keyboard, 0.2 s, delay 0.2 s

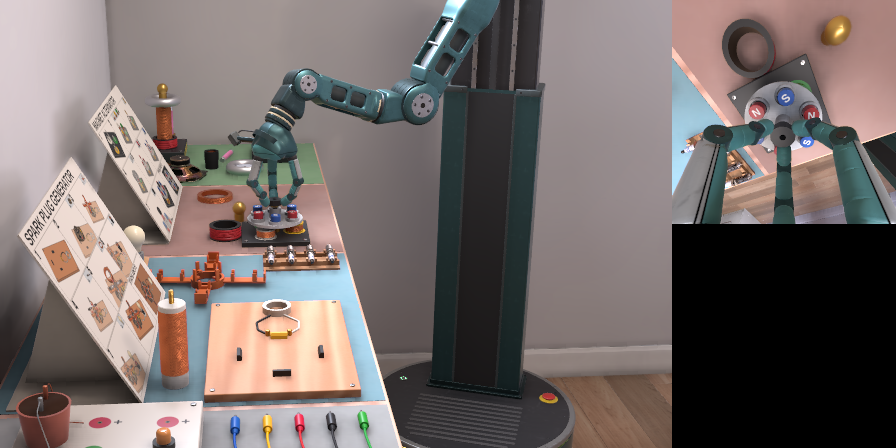R -123 587 1936, 0 100 0, 77 1 64, 26, tips 0 -23 151, 17 10 151, -18 11 151. Base. Camera 1470, 0 31 95, 100 -1 0

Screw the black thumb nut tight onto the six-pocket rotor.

> q24
